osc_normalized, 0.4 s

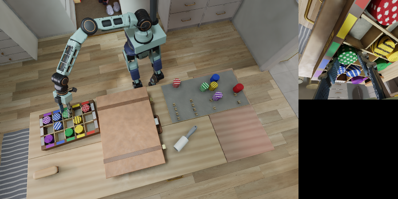R 313 -738 80, 31 -40 -86, 79 62 0, 53. Base. Camera 859 -345 1116, -34 16 -93, 43 90 -1

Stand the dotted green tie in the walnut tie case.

[0.000, 0.001, -0.003, 0.003, -0.006, -0.001, 0.02, 0.000, 0.000, 0.000]
